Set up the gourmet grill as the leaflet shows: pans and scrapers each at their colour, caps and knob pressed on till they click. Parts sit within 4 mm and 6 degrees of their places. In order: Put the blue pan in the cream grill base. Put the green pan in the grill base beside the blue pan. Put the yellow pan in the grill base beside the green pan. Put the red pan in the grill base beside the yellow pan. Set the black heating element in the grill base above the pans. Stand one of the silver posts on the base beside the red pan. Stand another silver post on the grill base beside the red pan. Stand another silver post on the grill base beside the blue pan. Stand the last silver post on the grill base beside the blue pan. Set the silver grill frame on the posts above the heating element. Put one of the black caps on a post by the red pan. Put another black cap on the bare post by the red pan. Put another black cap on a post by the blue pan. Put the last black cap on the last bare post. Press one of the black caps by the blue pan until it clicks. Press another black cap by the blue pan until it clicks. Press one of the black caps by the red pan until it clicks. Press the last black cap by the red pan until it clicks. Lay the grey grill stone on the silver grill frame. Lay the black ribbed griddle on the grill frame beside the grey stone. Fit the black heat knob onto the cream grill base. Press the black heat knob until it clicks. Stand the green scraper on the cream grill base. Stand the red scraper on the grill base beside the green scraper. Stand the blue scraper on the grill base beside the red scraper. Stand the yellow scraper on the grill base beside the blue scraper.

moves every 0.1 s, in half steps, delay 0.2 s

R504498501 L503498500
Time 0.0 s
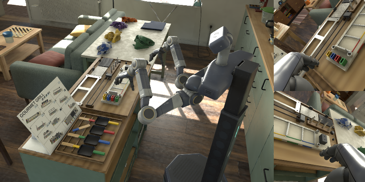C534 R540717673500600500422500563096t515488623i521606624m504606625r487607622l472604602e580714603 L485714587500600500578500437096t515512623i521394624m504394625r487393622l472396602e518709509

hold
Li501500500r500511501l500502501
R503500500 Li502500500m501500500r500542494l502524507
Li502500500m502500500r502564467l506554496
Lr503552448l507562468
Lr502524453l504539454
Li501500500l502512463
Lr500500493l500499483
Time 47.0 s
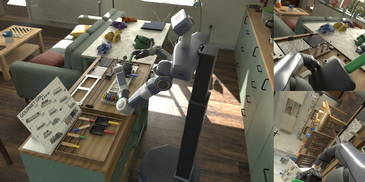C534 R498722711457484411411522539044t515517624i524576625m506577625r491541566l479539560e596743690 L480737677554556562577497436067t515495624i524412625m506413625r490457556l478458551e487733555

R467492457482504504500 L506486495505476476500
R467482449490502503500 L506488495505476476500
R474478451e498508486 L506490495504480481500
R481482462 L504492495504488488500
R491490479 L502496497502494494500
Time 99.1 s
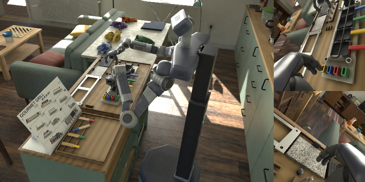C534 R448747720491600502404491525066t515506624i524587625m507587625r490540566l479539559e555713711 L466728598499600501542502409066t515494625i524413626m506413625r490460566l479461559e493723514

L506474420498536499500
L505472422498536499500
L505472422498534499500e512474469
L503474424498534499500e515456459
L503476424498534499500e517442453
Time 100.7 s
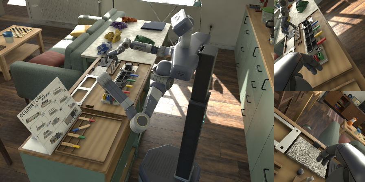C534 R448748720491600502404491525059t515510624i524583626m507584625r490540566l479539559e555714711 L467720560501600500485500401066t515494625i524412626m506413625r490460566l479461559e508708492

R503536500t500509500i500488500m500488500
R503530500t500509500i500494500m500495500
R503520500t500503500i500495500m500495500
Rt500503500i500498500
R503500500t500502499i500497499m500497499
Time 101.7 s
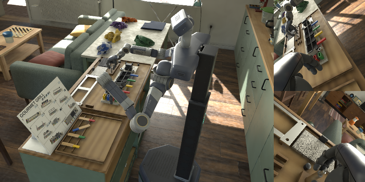C534 R448759720491600502403491524022t515529624i524565625m506565625r490540566l479539559e556718709 L467720560501600500485500401066t515494625i524412626m506413625r490460566l479461559e508708492

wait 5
R503498502
hold
hold
hold
Rt500506500i500495500m500495500
hold
Rt500506500i500495500m500495500
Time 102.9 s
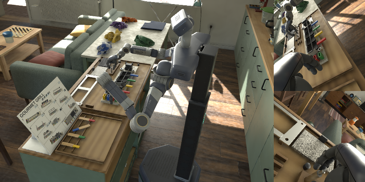C534 R448758720491600502403491524020t515529625i524564625m506565625r490540566l479539559e556718709 L467720560501600500485500401066t515494625i524412626m506413625r490460566l479461559e508708492

Rt500505500i500495500m500495500
Rt500505500i500495500m500495500
Rt500501500i500498500m500495500
Rt500502499i500498499m500499499
Rt501508497i499496498m500498498r500500499
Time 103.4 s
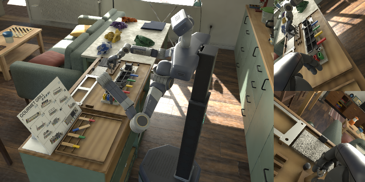C534 R448758720491600502403491524008t515535625i524559626m506557626r490540566l479539559e556718709 L467720560501600500485500401066t515494625i524412626m506413625r490460566l479461559e508708492

Rt501514496i499494498m500496498r500500497l501500497
Rt501512496
Rr500500497
Ri498493498m499496498r500500497l501500497
hold
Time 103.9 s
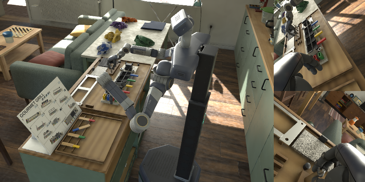C534 R448758720491600502403491524005t515537624i524559626m507557625r490540564l479539557e556718709 L467720560501600500485500401066t515494625i524412626m506413625r490460566l479461559e508708492

Rr500500497
Rt501510497r500500497l500500498
R501486498
R501464498r499501497l500501498e495480511
R503444490
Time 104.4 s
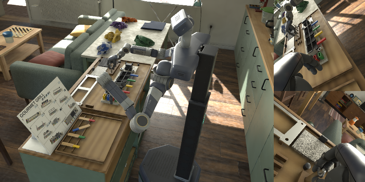C534 R448758720491600502403491524005t515537624i524559626m506556625r491540559l479539553e556718709 L467720560501600500485500401066t515494625i524412626m506413625r490460566l479461559e508708492

R503434475t501511496i499492497l500501499
R502442450r500501499l500501499
R501468420
R500488401t502512496r500501499l500501499e483502490
R499494396m500496498r500501499e478502486
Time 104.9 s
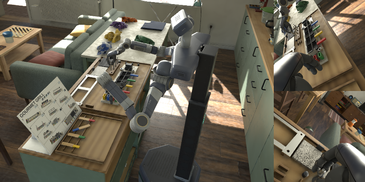C534 R448744709491600502403491524005t514537624i525558625m506556625r490541557l479541551e554714711 L467720560501600500485500401066t515494625i524412626m506413625r490460566l479461559e508709492

R501494397t503513496i498492497m500495498e471504482
R502494398t503514496r500502499e466504478
R502494398i497491497e463502476
R502494398e458498472
R499492398e455496470
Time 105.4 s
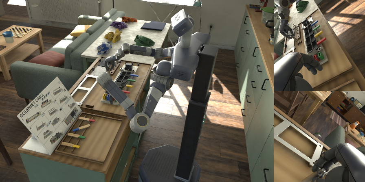C534 R447743680491600502403491524004t515538624i525559626m506555624r490543556l478542551e546715706 L467720560501600500485500401066t515494625i524412626m506413625r490460566l479461559e508709492

R499492398e451496465
R501492400e450494459
R502492398t501511496m500498499e451492455
R503494401t501509497i498491497m500499500e452492450
R502498405e453492449
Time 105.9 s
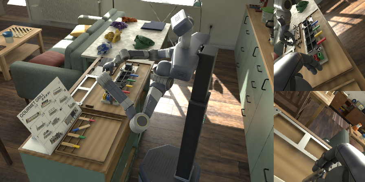C534 R447741655491600502403491524004t515538624i524559626m506555624r490543556l478542551e536714698 L467720559501600500485500401066t515494625i524412626m506413625r490460566l479461559e508709492

R501510427
R501526461 L503498502
R504528488
R504514498
hold
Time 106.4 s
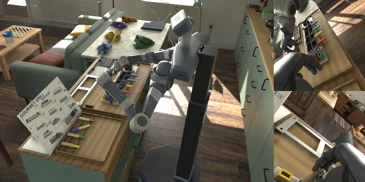C534 R447745635492600502403491524004t515538624i524559626m506555625r490543556l478542551e527714687 L467720559501600500485500401066t515494625i524412626m506413625r490460566l479461559e508709492

hold
hold
R502506504498500503500
R503514507495500504500
R504518505
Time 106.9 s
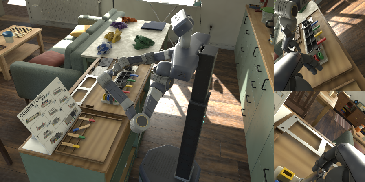C534 R447746635491600502403491524004t515538624i524559626m506555625r490543556l478542551e527715687 L467720560501600500485500401066t515494625i524412626m506413625r490460566l479461559e508709492

R503522502499500502500
R502524501
R502524501
R503516502
hold
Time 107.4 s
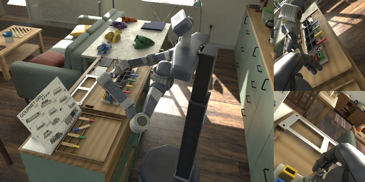C534 R446753636490599500403490524004t515538624i524559626m506555625r490543556l478542551e531719687 L467720560501600500485500401066t515494625i524412626m506413625r490460566l479461559e508709492

Ri498490497
Rt501511496i498489496m500498499
Rt501509497i499491497
Rt500503499i500497499m500499500
Rt500499500i500501500m500501500
Rt500498500i499503500m500503500
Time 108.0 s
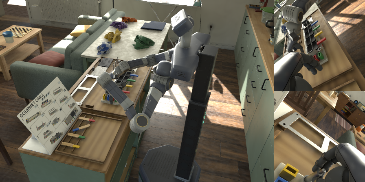C534 R447753636489599500403490524004t515538624i524559626m506555625r490543556l478542551e531720687 L467720560501600500485500401066t515494625i524412626m506413625r490460566l479461559e508709492

R503500500t500497500i499504500m500504500
Rt500496500i499504500m500505500
Rt500488500i500511500m500512501r500498504l500500503
Rt500487500m500513501l500499503
Rr500498507l501498506
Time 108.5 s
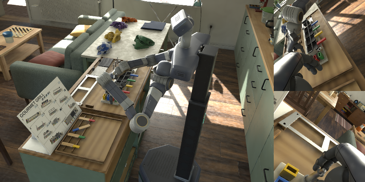C534 R447753636490599500403490524014t515533624i523564626m506560625r490543556l478542551e531720687 L467720560501600500485500401066t515494625i524412626m506413625r490460566l479461559e508709492

Rm501505500r500500504l500499504
Rr500500502l500500503
Rr500500502l500500502
hold
hold
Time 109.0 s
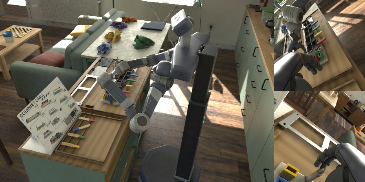C534 R447753636490599500403490524036t514521624i524573626m507572626r490541563l478540558e531720687 L467720560501600500485500401066t515494625i524412626m506413625r490460566l479461559e508709492

R503494502r500500502l500500501
R503474502e492484504
R502450504e485472507
R502434514r500499501l501499501e487470511
R505434531e496472519
R506460564e519484536
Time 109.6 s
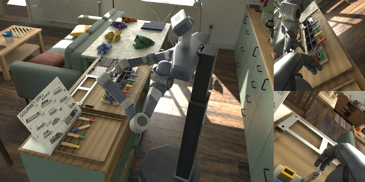C534 R447746636490599500403490524036t514521624i524573626m507572626r490541565l478540559e529715689 L467720560501600500485500401066t515494625i524412626m506413625r490460566l479461559e508709492

R506488593e539500545
R507502606e548508547
R507504606501500498500e547506544
R508504605e546504538
R507504603e546502536
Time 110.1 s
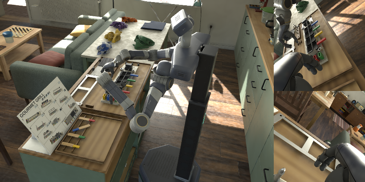C534 R447739658490599500403490524036t514521624i524573626m507572626r490540566l479539560e539714700 L467720560501600500485500401066t515494625i524412626m506413625r490460566l479461559e508709492

R507504603e544500532
R508504605
R508504605501500498500
R507504603
R507502603e526490519
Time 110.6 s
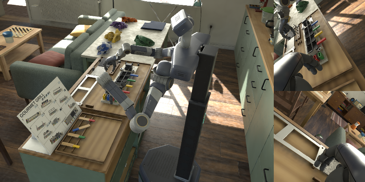C534 R449741687491600501403491524036t514521624i524573626m507572626r490540566l479539560e551715709 L467720560501600500485500401066t515494625i524412626m506413625r490460566l479461559e508709492

R507504603e522488518
R508504605e517488514
R507504603e509486511
R506504601503500500500
R508508592
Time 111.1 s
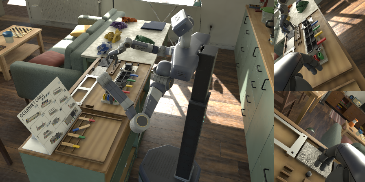C534 R450742713491600501403491524036t514521624i524573626m507572626r490540566l479539560e556712712 L467720560501600500485500401066t515494625i524412626m506413625r490460566l479461559e508709492

R504518562
R504528532
R502520511
hold
hold
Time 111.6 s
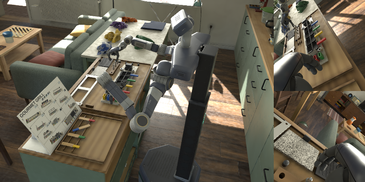C534 R451747734492600502403492524036t514521624i524573626m507572626r490540566l479539560e556711713 L467720560501600500485500401066t515494625i524412626m506413625r490460566l479461559e508709492

hold
R504514498t501504500i500494500m500495500
R504528498500502500500t501505500i500493500m500494500
R502536497
R502536497t500504500i500497499m500497500
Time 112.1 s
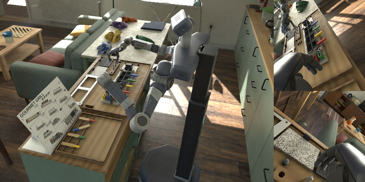C534 R451750733492600502403491524032t515523624i524570626m507570626r490540566l479539560e557713712 L467720560501600500485500401066t515494625i524412626m506413625r490460566l479461559e508709492

R502530497t500503499i500497499m500498499
R504524498t500502500i500499500m500499500
R503514500t500503499i500498499m500497499
Rt500508499i499496499m499495499r500500497l500500498
Rt500500501i500501500m500501500r499500500l500501500
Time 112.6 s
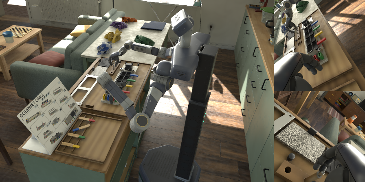C534 R451758733492600502403491525022t515528624i524565625m507565625r490540566l479539560e557717710 L467720560501600500485500401066t515494625i524412626m506413625r490460566l479461559e508709492

Rt500498501
Rt500500501i501499501m500497501l500500501
Rt500505500i500496500m500496500
Ri500495500m500495500
Rt500505500i500495500m500495500
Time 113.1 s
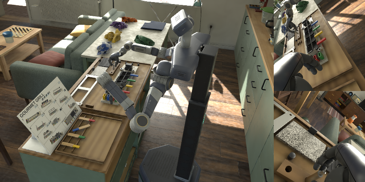C534 R451758733492600502403491525018t515530625i524563626m506563626r490540566l479539560e557717710 L467720560501600500485500401066t515494625i524412626m506413625r490460566l479461559e508709492

Rt500505500i500495500m500495500
Rt500502500i500495500m500495500
Ri500499499m500499499
Rt500507497i499497499m500497498r500500499l500500499
Rt501514495i499496498m500495497r501500497l501500497
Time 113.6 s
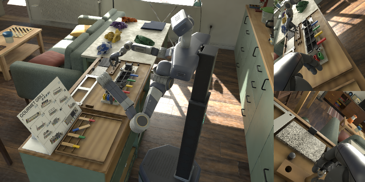C534 R451758733492600502403491525008t515535625i524557626m506557626r490540566l479539560e557717710 L467720560501600500485500401066t515494625i524412626m506413625r490460566l479461559e508709492

Rt501516495i498494498m499493497
Rt501514495i498493497r500500497
Rm499492497r500500497l501500497
Rr500500497
Ri499493498m500493497r500500497
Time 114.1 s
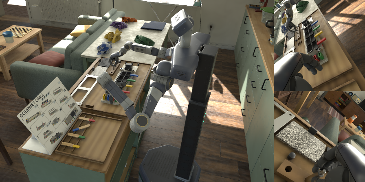C534 R451759733492600502403491525005t516537624i523557625m506557625r490540563l479539557e557717710 L467720560501600500485500401066t515494625i524412626m506413625r490460566l479461559e508709492

Rr500500497l500500498
R503494500
R503474500e499484509
R502452497t500513496r500501498l500501498e498474513
R505436484
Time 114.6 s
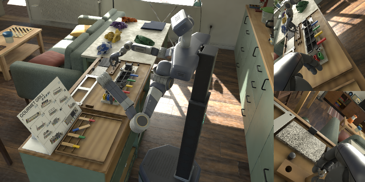C534 R451758733492600502403492525005t516537624i524557625m506557625r491539559l479539553e557715711 L467720560501600500485500401066t515494625i524412626m506413625r490460566l479461559e508709492

R509432464
R514448436r499502499l500501499
R519470412
R521482402e508510499
R523484400e504508498
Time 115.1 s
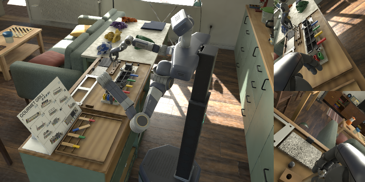C534 R453743722491600502403491525005t516537624i524557625m506557625r490541556l479541551e560713713 L467720560501600500485500401066t515494625i524412626m506413625r490460566l479461559e508709492

R523484400e496508495
R521482399
R521482399t499513496r500501499l500501500
R523482400
R521482402e469498488
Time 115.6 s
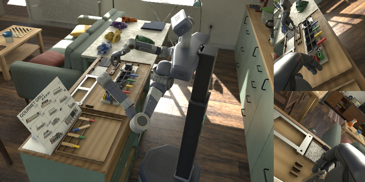C534 R459738695491600502404491525005t516537624i524557625m506557625r490542556l478541551e558716711 L467720560501600500485500401066t515494625i524412626m506413625r490460566l479461559e508709492

R521484402e463494486
R523482400e457492481
R523482400e450490476
R521482402
R521482402
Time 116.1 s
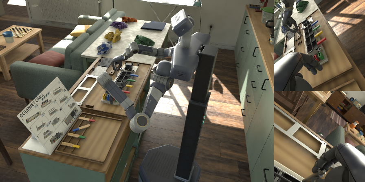C534 R464734667491600502403491525005t515537625i524557625m506557625r490543556l478542551e548715707 L467720560501600500485500401066t515494625i524412626m506413625r490460566l479461559e508709492

R521482402
R521486402e438484453
R521496406e445488450
R520514414e456500448
R516544440e483520463
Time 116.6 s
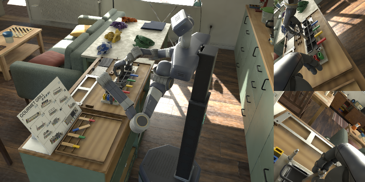C534 R470730640492600502403491525005t515537625i524557625m506557625r490543556l478542551e532712695 L467720560501600500485500401066t515494625i524412626m506413625r490460566l479461559e508708492

R509566470e507532483
R504564491e518530496
R503548500e517524500
R503526502e509512501
Rt498513495
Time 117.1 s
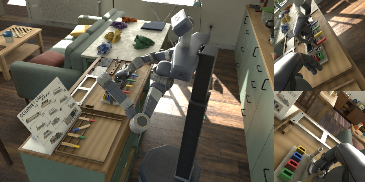C534 R472742628492600502403492525005t515537625i524557625m506557625r490543556l478542551e531717690 L467720560501600500485500401066t515494625i524412626m506413625r490460566l479461559e508708492

hold
hold
Rt499511496i499495498m500494497
Rt499509497i499496499m500495498
hold
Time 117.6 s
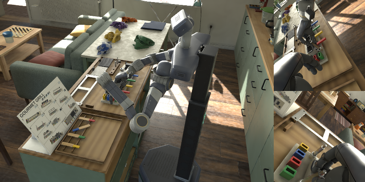C534 R472745628492600502403492525005t515537624i524556625m506557625r490543556l478542551e533719690 L467720560501600500485500401066t515494625i524412626m506413625r490460566l479461559e508709492

hold
Ri499496498
hold
hold
R504508505500500503500
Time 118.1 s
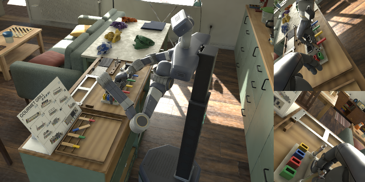C534 R472745628492600502403492525005t515537624i524557625m506557626r490543556l478542551e533719690 L467720560501600500485500401066t515494625i524412626m506413625r490460566l479461559e508709492

R505518506499500504500
R505522504
R504522501
R502524501
R502524501
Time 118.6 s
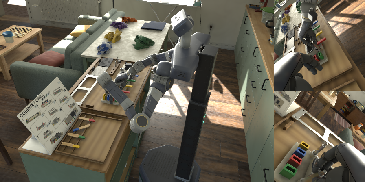C534 R472749629490600502404490524005t515537624i524557625m506557626r490543556l478542551e535722691 L467720560501600500485500401066t515494625i524412626m506413625r490460566l479461559e508709492

R502514501
hold
hold
Rt500505498i500498499m500497498
Rt500499500i500499500m500499500
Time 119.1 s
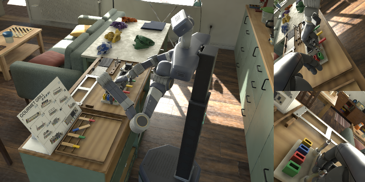C534 R472753629490599502404490525006t514536624i524557625m506558625r490543556l478542551e537723691 L467720560501600500485500401066t515494625i524412626m506413625r490460566l479461559e508709492

Rt500499500i500502500m500502500
Rt500498500i500503500m500503500
Rt500497500i500504500m500504500
Rt500492500i500508500m500508500r500499502l500499501
Rt500487500i500512500m500512500r500498506l501498505
Rr500499504l500499503
Rr500499503l501498505
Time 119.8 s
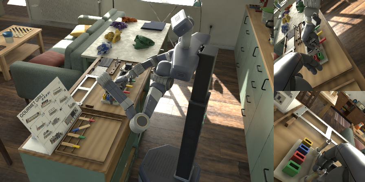C534 R472753629490600502404490525019t514530624i524564625m506564626r490542557l478541551e537723691 L467720560501600500485500401066t515494625i524412626m506413625r490460566l479461559e508709492

Rt501498500r500499505l501499504
Rl501499504
Ri500501500r500500504
Rl500500502
R502496501l500500501
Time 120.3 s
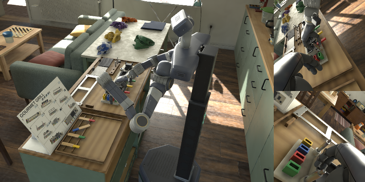C534 R472753629490600502404490525036t515521624i524572625m506572626r490540565l479539558e537723691 L467720560501600500485500401066t515494625i524412626m506413625r490460566l479461559e508709492

R502484501
R504464501
R503444507e484472505
R500430520e485464514
R496442546e505474528
